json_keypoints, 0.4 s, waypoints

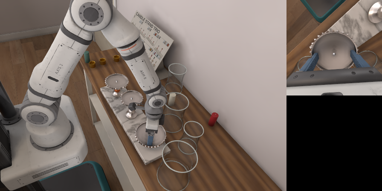R 434 -138 102, 0 0 -100, 54 84 0, 93. Base. Camera 117 -595 865, 36 62 -70, 89 -45 6
{"arm": {"points": [434.2, -138.0, 221.8, 403.4, -185.2, 101.7, 464.3, -89.9, 101.8]}, "base": [0.0, 0.0, 0.000]}

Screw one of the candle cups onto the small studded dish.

{"arm": {"points": [431.4, -136.6, 222.0, 410.9, -172.0, 102.0, 454.9, -102.6, 102.1]}, "base": [0.7, 0.0, 0.000]}
